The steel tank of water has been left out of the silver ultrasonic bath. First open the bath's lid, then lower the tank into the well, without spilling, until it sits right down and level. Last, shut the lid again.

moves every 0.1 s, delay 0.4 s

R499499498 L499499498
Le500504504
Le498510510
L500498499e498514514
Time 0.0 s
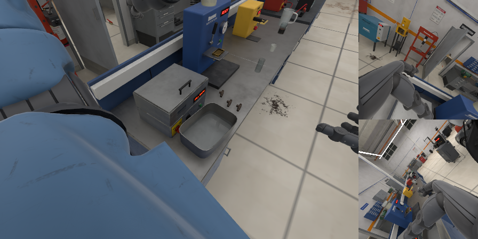C550 R574564303458508590590513541096t517487622i529606624m506607625r482607621e595600189 L485534377524544586597485481096t517513622i529394624m506393625r482393621e429485332 E551550

Rt500503501i500497501m500497500r500497500 L499499500t500497501i500503501m500503500r500503500e497513512
R498500501500499498500t500508502i499492501m500491500r501491500 L495502504499500499500t500492502i499508501m500509500r501509500e494506503
R496502503500498496500t500511501i499489501m500488500r501488500 L491505510497499498500t500489501i499511501m500512500r501512500e488507500
R492504506499496493500t500511501i499488500m500488500r501489500 L484509520494499497500t500489501i499512500m500512500r501512500e478523506
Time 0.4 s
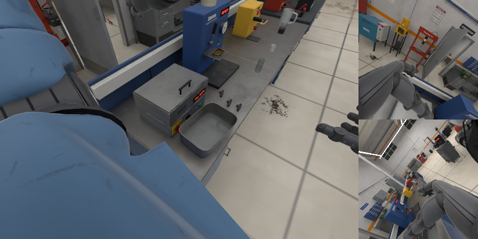C550 R573564303458508590590513541096t517487622i529606624m506607625r482607621e595600189 L485534377524545586597485481096t517513622i529394624m506393625r482393621e428487334 E551550

R490506510498495491500t500511500i499489500m500488500r501488500 L477515530492499496500t500489500i499511500m500512500r501512500
R488507513498494490500t500511500i499489500m500488500r501488500 L475522536490499495500t500489500i499511500m500512500r501512500
R488508514498494489500t500511500i499488500m500488500r501488500 L476528538489500496500t500489500i499512500m500512500r501512500
R489508512498494489500t500510500i500496500m500495500r500495500 L480532536489502497500t500490500i500504500m500505500r500505500
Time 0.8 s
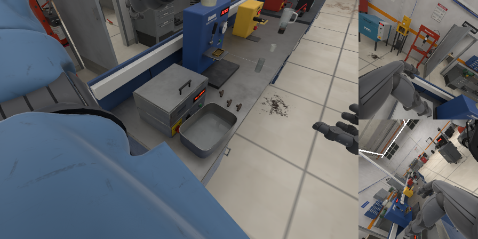C550 R572565304456511589590509543083t517497624i528596625m506597625r483596621e595600190 L482536381524547585597483482083t517503624i528404625m506403625r483404621e425491337 E551550

R489508511498494489500t500503500i500495500m500495500r500495500 L485536532490504498500t500497500i500505500m500505500r500505500
R489508511498493489500t500503500 L492540528491506500500t500498500
R489508511498493489500t500499500i500499500m500499500e508488512 L499543526491507501500t500501500i500501500m500501500r500502500
R489508512498494489500t500507499i500496499m500498499e507488513 L506545523491509502500t500492499i500504499m500502499
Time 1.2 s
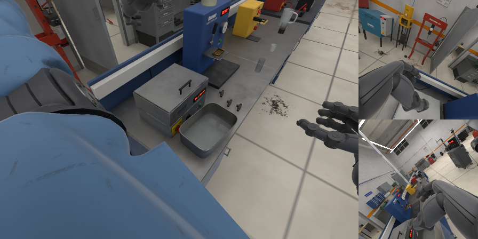C550 R567569310451521584586496551055t517510624i527581625m506582625r484582621e597598193 L473547397528559576595474485055t517490624i527419625m506418625r484418621e412508340 E551550

R488508512498494489500t500502500i500499500m500499500 L512545520492512504500t500498500i500501500m500501500
R488508512498494489500t500505500i500497500m500498500 L519544517494514505500t500495500i500503500m500502500
R488507511498494490500t500499500i500501500m500500501 L524541513495515506500t500502500i500499500m500500501
R489506510498494491500 L523535509496514506500
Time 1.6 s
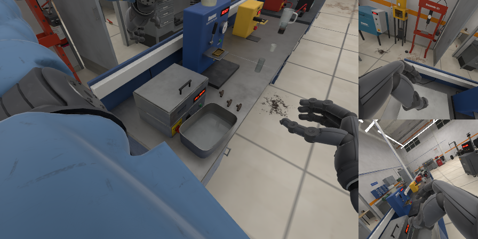C550 R562574316447532578579484560050t517513624i526579625m506579625r485579621e600594199 L471567410535569563594471480050t517487624i526421625m506421625r485421621e409518342 E551550

R490506509498495491500i500502500m500501500 L522530506497512506500i500498500m500499500e517573509
R490506509498495491500 L526526504499513507500
R489507510498494490500 L532524503500515508500
R489508511498494489500 L534523502500516508500
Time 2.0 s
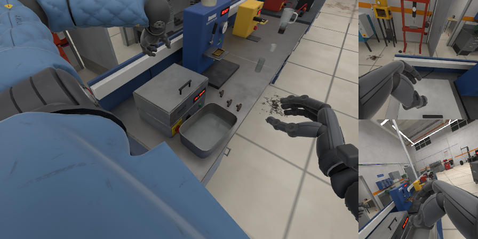C550 R557578322446543572569474567044t517517624i526577625m506578625r485578621e601590204 L480587417541578548590476463044t517484624i526423625m506422625r485421621e413535350 E551550

R488507512498494489500 L534520502501516509500
R487507512498494489500e502484519 L533516502502515509500
R487508512498494489500e501483519 L532512501503515509500
R488508511498494489500e499484519 L532509500504515510500
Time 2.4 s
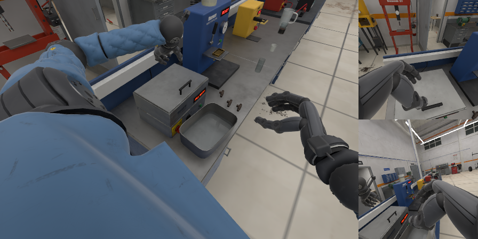C550 R552582327447554566559467574046t517515623i526578625m506579625r485578621e602586211 L493599419540584537582484445047t517485623i526422625m506421625r485421621e423562353 E551550

R487507511498493490500 L532507500504515510500
R488507512498493490500 L531504500505515510500
R488507512498494489500 L530501500506514510500
R487508512498494489500 L529499500506514510500e522499505
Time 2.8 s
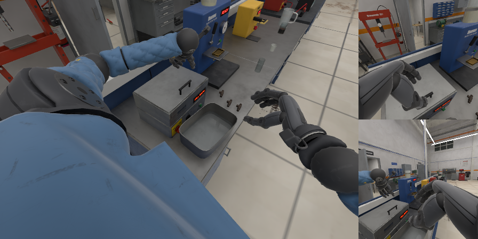C550 R547587333452564559545460580046t517515623i526578625m506579625r485578621e602580219 L507607421536589530568497427047t517485623i526422625m506421625r485421621e434572355 E551550

R486508512498494489500 L529497500506514510500e521490508
R487507512498494489500 L528494501507513510500e520482510
R487507511498494489500 L527492500508512511500e521478510
R488508511498494489500 L525490500508512511500e520477509
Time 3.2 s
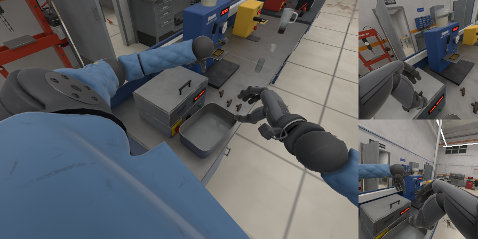C550 R541591339457574552530457585047t517515623i526578625m506579625r485578621e600573227 L521610421528591530549513414047t517485623i526422625m506421625r485421621e445576356 E551550

R487508511498494489500 L525489501508512511500e520478507
R487508511498494489500e485490519 L524489501509512511500e521478506
R488508511499494490500e483497517 L524489501509512511500e523478505
R490506509499495492500e485499513 L521490500508510510500e520482503
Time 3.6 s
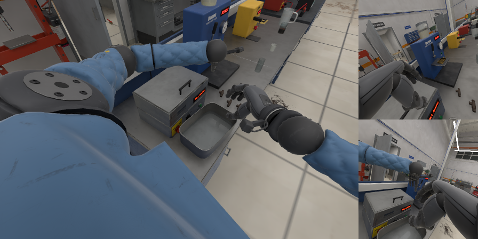C550 R536596344466582546514456589047t517515623i526578625m506579625r485578621e597566237 L533607423518592535528530409047t517485623i526422625m506421625r485421621e454568360 E551550

R493503505499497494500e489500510 L516491499506508507500e515487501
R496501502500498496500e493501506 L510494499503505504500e510492500
R497499499 L503497498501502502500e505497500
R499498498500500500500 L500498498
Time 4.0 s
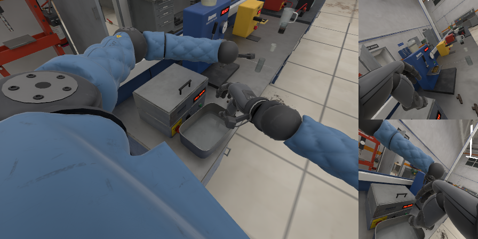C550 R531600350475588541499457590047t517515623i526578625m506579625r485578621e591562245 L544603425510589545505544410047t517485623i526422625m506421625r485421621e463558363 E551550

hold
L500498498
hold
hold
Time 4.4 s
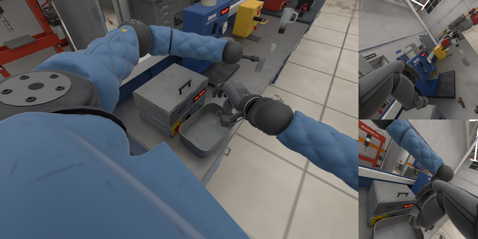C550 R529601351478589540494458591047t517515623i526578625m506579625r485578621e588562247 L547601425507588548496548412047t517485623i526422625m506421625r485421621e467554363 E551550

R500498496 L500497496
hold
L499497497
hold
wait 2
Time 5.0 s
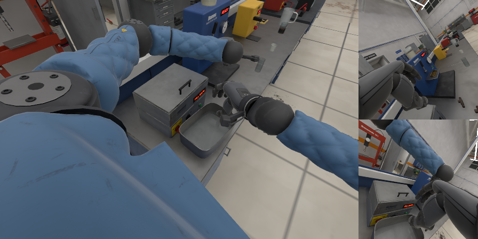C550 R529601351478589540494458591047t517515623i526578625m506579625r485578621e588561247 L547601425508588548496548412047t517485623i526422625m506421625r485421621e467554363 E551550

Le503496500
Le506488501
Le507485501
L500498497e506486500
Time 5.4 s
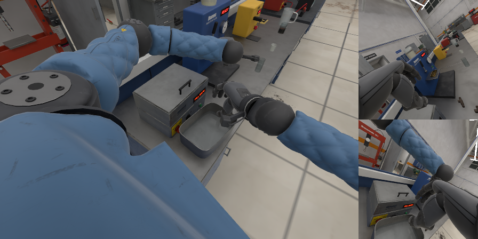C550 R529601351478589540494458591047t517515623i526578625m506579625r485578621e588561247 L547601424508588548496548412047t517485623i526422625m506421625r485421621e466554363 E551550

Le507485500
Le508485500
Le509484500
Re499500501 Le510483499
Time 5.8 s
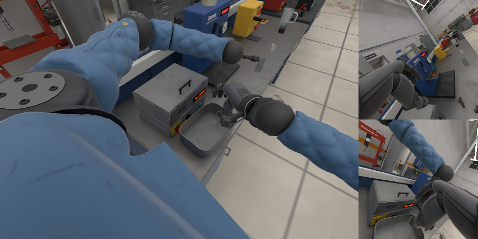C550 R529601351478589540494458591047t517515623i526578625m506579625r485578621e588562247 L547601424508588548496548412047t517485623i526422625m506421625r485421621e468550364 E551550

Le510485498
hold
hold
hold
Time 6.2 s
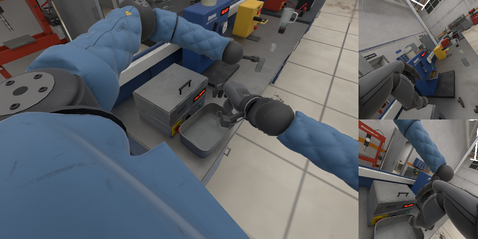C550 R529601351478589540494458591047t517515623i526578625m506579625r485578621e588562247 L547601424508588548496548412047t517485623i526422625m506421625r485421621e470543364 E551550

E499499
E488486
E467462
E447439
E440432
E454447
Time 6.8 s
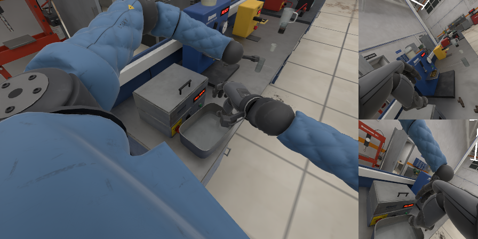C550 R529601351478589540494458591047t517515623i526578625m506579625r485578621e588562247 L547601424508588548497548412047t517485623i526422625m506421625r485421621e472538363 E551550

hold
hold
hold
hold
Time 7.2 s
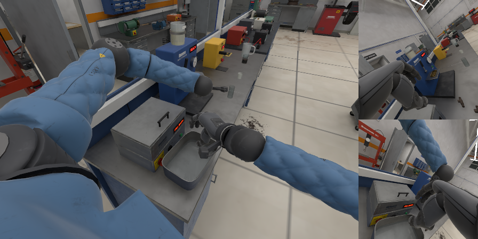C538 R508604353472589535478458588047t517515623i526578625m506579625r485578621e584565261 L512604429499588548512548413047t517485623i526422625m506421625r485421621e449542355 E541538

hold
hold
hold
R500500497 L500500498
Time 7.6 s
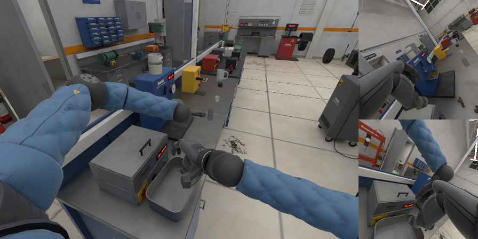C532 R497606353469589532470458586047t517515623i526578625m506579625r485578621e581567268 L495606429495588548520548415047t517485623i526422625m506421625r485421621e438544350 E536532

R500503497e498512499 L500503498e502507500
R500508498e498523497 L500507498e501514500
R501513498e497528497 L500512498e500519500
R501516498e497530497 L500516499e500523500
R500520498e496532497 L501519499e501525500
R500522498e496533497 L500522498e501526501
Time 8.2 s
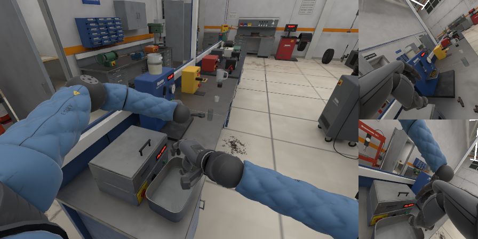C532 R497606353469589532470458586047t517515623i526578625m506579625r485578621e581568268 L495606429495588548520548415047t517485623i526422625m506421625r485421621e438543350 E536532

R500521498e496530498 L500520498e501525500
R500519498e497527499 L500518498e501523500
R500518498e497527499 L501519498e501524500
R500519498e497527499 L500519498e501525501
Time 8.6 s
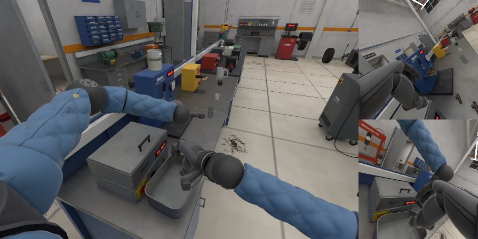C532 R497607353469589532470459586047t517515623i526578625m506579625r485578621e580574266 L495608429495588548520548414047t517485623i526422625m506421625r485421621e438545350 E536532

R500520498e497526499 L500519498e500524501
R501518499e498525499 L500517498e501522501
R501519498e498525499 L500518498e501523501
R500518498e498525500 L500518498e501523501
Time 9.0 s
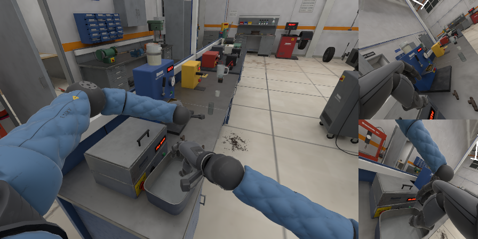C532 R497608353469589532470458586047t517515623i526578625m506579625r485578621e579578265 L495608428495588548520548415047t517485623i526422625m506421625r485421621e437547350 E536532

R500518498e497526500 L500519498e501524501
R500519498e498525500 L500518498e501523501
R500520498e498525500 L501519498e501523501
R500520498e497526500 L501519498e501524501
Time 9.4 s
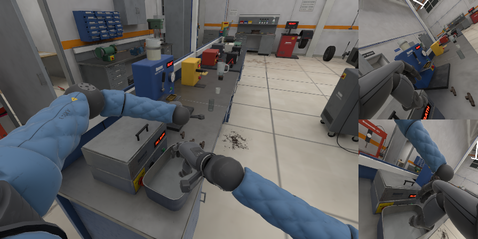C532 R497608353469589532470458586047t517515623i526578625m506579625r485578621e578581264 L494608428495588548520548415047t517485623i526422625m506421625r485421621e436548350 E536532

R500518498e497526500 L500519498e500524501
R500518498e497525500 L500518499e500523501
R500518498e498524500 L500517499e500522501
R500518498e498524500 L500517498e500522501
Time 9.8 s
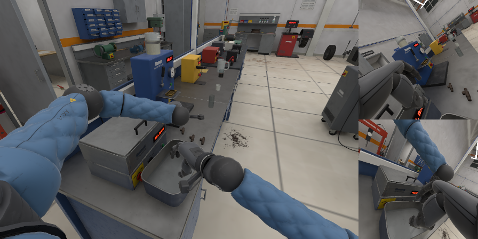C532 R496608352469589532470458586047t517515623i526578625m506579625r485578621e576583263 L494608427495588548520548415047t517485623i526422625m506421625r485421621e435548349 E536532

R500518498e497524500 L500518498e500522501
R500517499e497524500 L500517498e501522501
R500516499e498524501 L500516498e500522502
R501520498e498527500 L500519498e500524502
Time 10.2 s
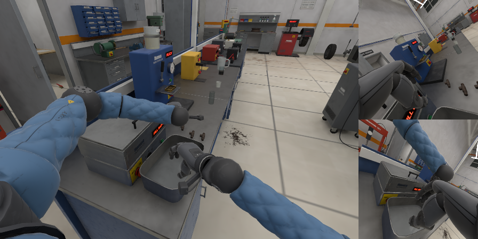C532 R496608351468589532470458586047t517515623i526578625m506579625r485578621e575586262 L493608427495588548520548415047t517485623i526422625m506421625r485421621e434550349 E536532

R501520498e497528500 L501519499e500525502
R500519498e496528500 L501519498e500525502
R500517498e496527500 L500517498e499524502
R500514498e496525501 L499513498e498523502
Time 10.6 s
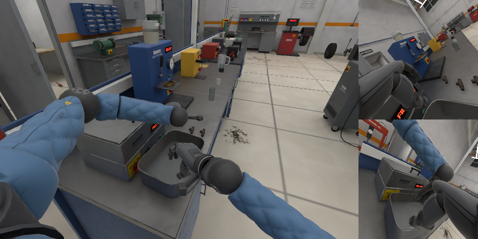C532 R495607350469589532470458586047t517515623i526578625m506579625r485578621e573588261 L492608426495588548520548415047t517485623i526422625m506421625r485421621e433550348 E536532

R500509498e496520501 L500508498e498518501
R500505498e495514500 L500504498e500512501
R500500498e496506499 Le501506500
Re497501500
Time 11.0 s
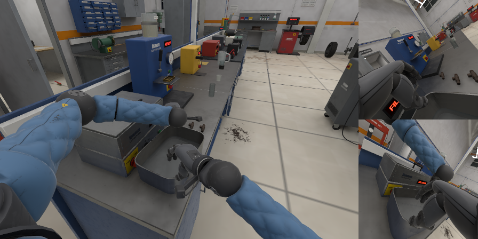C532 R494607349469589532470458586047t517515623i526578625m506579625r485578621e571592259 L492607424495588548520548415047t517485623i526422625m506421625r485421621e431552348 E536532

hold
hold
L501499499
R500500499 L501500500
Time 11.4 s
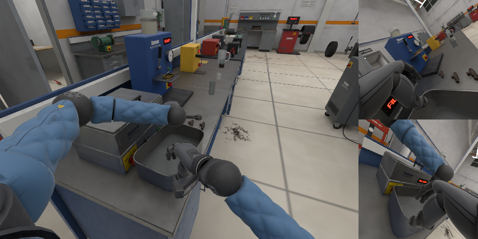C532 R493605348469589533470458586047t517515623i526578625m506579625r485578621e569595258 L491606423495588548520548415047t517485623i526422625m506421625r485421621e429554347 E536532

R499503500e500498502 L500502502
R497508502e500496503 L499507506
R495514504e500494505 L498513512501500500500
R494518504e500493505 L498517515501501500500
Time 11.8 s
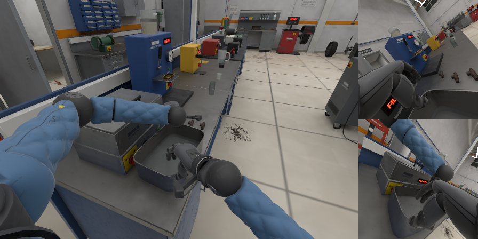C532 R493606348469589532470458586047t517515623i526578625m506579625r485578621e569595258 L491606424495588548520548415047t517485623i526422625m506421625r485421621e429554347 E536532

R496518503500501500500e501494504 L498519512
R499517501e502495503 L499518507
R500516499e503495502 L499517502
R501516498e503495502 L498516500e509504501
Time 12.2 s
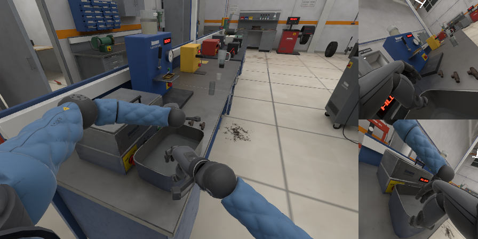C532 R491611350469589532470458586047t517515623i526578625m506579625r485578621e569594259 L491611428495587548520548415047t517485623i526422625m506421625r485421621e431556348 E536532

R500516498e503495502 L499517499e510502501
R500515498e502495503 L499516499e510504501
R500512498e501496502 L499513498e508504500
R500508498e499498501 L499509498e507503500
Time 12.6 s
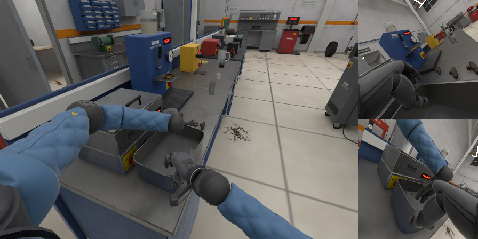C532 R491619351469589533471458586047t517515623i526578625m506579625r485578621e570592260 L490620432495587548519548415047t517485623i526422625m506421625r485421621e434560348 E536532

hold
hold
hold
hold
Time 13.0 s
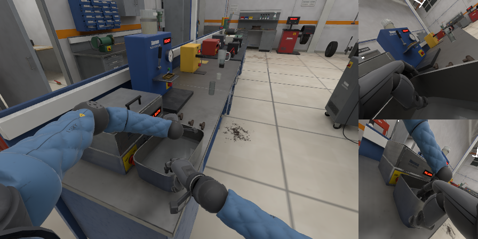C532 R491625351469589533471458586047t517515623i526578625m506579625r485578621e571590261 L489627432495587549519549415047t517485623i526422625m506421625r485421621e438561348 E536532

hold
R500498499 L500498499
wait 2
Rt500501500i500499500m500499500r500499500 Lt500499500i500501500m500501500r500501500
Rt500505500i500495500m500495500r500495500 Lt500495500i500505500m500505500r500505500
hold
Rt500505500i500495500m500495500r500495500 Lt500495500i500505500m500505500r500505500
Rt500504500i500495500m500495500r500495500 Lt500496500i500505500m500505500r500505500
Rt500503500i500495500m500495500r500495500 Lt500496500i500505500m500505500r500505500
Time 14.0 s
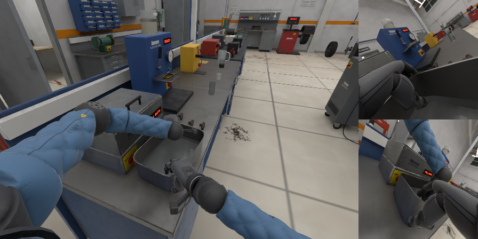C532 R491626351469589533471458586046t517516623i526578625m506579625r485578621e570590261 L489628432495587549519549415047t517485623i526422625m506421625r485421621e438561348 E536532

Rt500504500i500495500m500495500r500495500 Lt499500500i500505500m500505500r500505500
Rt500504500i500495500m500495500r500495500 Lt500501500i500505500m500505500r500505500
Rt500504500i500495500m500495500r500494500 Li500505500m500505500r500505500
Rt500504500i500495500m500495500r500494500 Lt500501500i500505500m500505500r500505500
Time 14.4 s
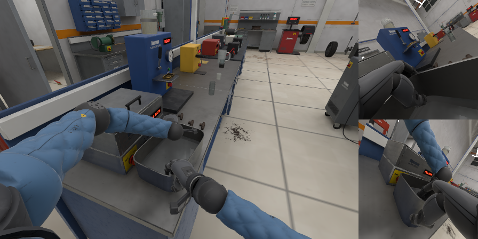C532 R491626351469589533471458586034t517521624i526572625m506572625r485572621e570590261 L489628432495587549519549415035t517480624i526428625m506428625r485428621e438561348 E536532

Rt500504500i500501500m500495500r501494500 Li500505500m500505500r500505500
Rt500504500i500501500m500495500r501494500 Li500505500m500505500r500505500
Rt500504500m500495500r501494500 Li500503500m500505500r500505500
Rt500505500m500494500r500499499 Li500499500m500505500r500505500
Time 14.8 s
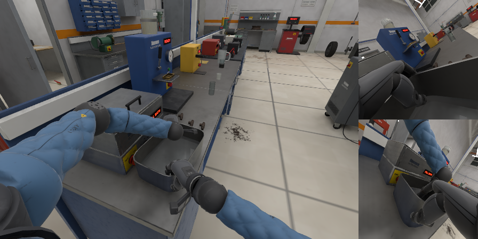C532 R491626351469589533471458586024t517525624i525567625m506566625r486565621e570590261 L489628432495587549519549415029t517480624i525434625m506434625r486434621e438561348 E536532

Rt500505500m500500499r500500499 Lm500505500r500506500
Rt500502500i500498500m500498499r500498499 Lm500506500r500506500
Rt501513495i499491497m500494497 Lt500495500i500502500m500501500r500503500
Rt502525490i499484495m500489496r500495498 Lt501482496i499509497m500504497
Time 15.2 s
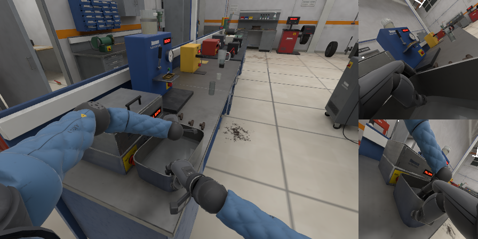C532 R491626351469589533471458586017t517530624i525567625m506561625r486559622e570590261 L489628432495587549519549415025t517481624i525439625m506440625r486440621e438561348 E536532

Rt504531485i498481493m500488494r500494498 Lt503470491i499516494m500507495
Rt504530486 Lt504465488i499517493m500510494
Rt504529487m500488495 Li499514495
Rt503528488i499484494 Lt504467488m500512494r500502500
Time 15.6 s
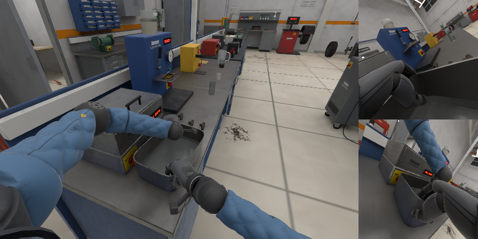C532 R491626351469589532471458586013t517533624i525566625m506560625r486559621e571590261 L489628432495587549519549415023t517480624i525438625m506444626r487447621e438561348 E536532

Rt504529487i499482494 L500497499502500500500
hold
hold
Rt503526489i499485495m500489495
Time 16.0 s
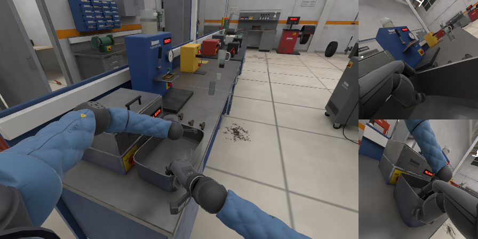C532 R491626351469589532471459586011t517534623i525564624m506559625r486558621e571590261 L489628432495588547519547414015t516476623i524443623m506444624r487446621e438561348 E536532

Rt502521492i499487496m500491496
Rt503525490i499486495m500490495
Rt504528488i499484494m500489495 L500496499
Rt504530486i499482493m500488494
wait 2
R501496498 L501494498
R501494497 L501492498
R502491497 L502489498
R503487497 L502486497
R502485497 L502486497t506466488i499511496
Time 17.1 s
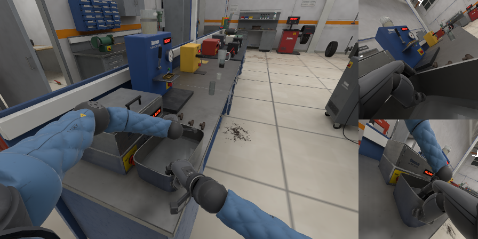C532 R491626351469589532471459586011t517534623i525564624m506559625r486558621e571590261 L489628432496588547520547414015t516476623i524444623m506445625r487448621e438561348 E536532

R500486497 L502489498
R500487496 L501491497
hold
L500494498
